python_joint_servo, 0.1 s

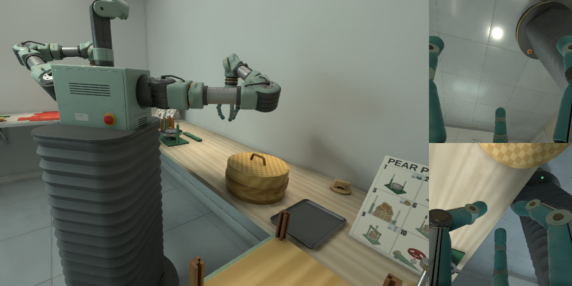R joints 101 92 -74 128 -131 146 24, 274 -444 309, -1 0 -100, -73 68 0, 40, tips 0 -28 147, 24 14 147, -24 14 147. L joints 128 60 -105 120 -106 119 -72, 377 298 350, 0 0 -100, 0 -100 0, 142, tips 0 82 147, 71 -41 147, -71 -41 147. Torso joints 418. Base. Camera -705 -513 490, 94 13 -30, 15 -99 5
right.servo_j([1.771, 1.598, -1.287, 2.227, -2.292, 2.556, 0.413])
right.gripper.move(0.040)
right.move_thumb(0.000, -0.028, 0.147)
right.move_index(0.024, 0.014, 0.147)
right.move_middle(-0.024, 0.014, 0.147)
left.servo_j([2.228, 1.053, -1.828, 2.095, -1.845, 2.083, -1.251])
left.gripper.move(0.142)
left.move_thumb(0.000, 0.082, 0.147)
left.move_index(0.071, -0.041, 0.147)
left.move_middle(-0.071, -0.041, 0.147)
torso.move(0.418)
base.move(0.000, 0.000, 0.000)

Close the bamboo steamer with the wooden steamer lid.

finish()
